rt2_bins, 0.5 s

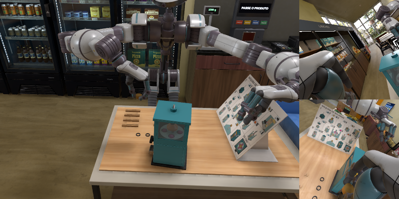R 738 -155 284, -2 2 -100, 24 97 1, 17, tips 21 38 153, 34 76 154, 7 73 154. L 973 235 332, 19 -52 -83, -28 78 -56, 2, tips 22 -42 154, 24 -75 155, 9 -54 93. Base. Camera 1608 -92 764, -87 -1 -50, -2 100 1

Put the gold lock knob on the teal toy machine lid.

0 177 204 156 129 130 182 251 128 128 128 128 128 128 128 128 128 128 128 128 128 128 128 249 128 128 128 128 128 128 128 128 128 128 128 128
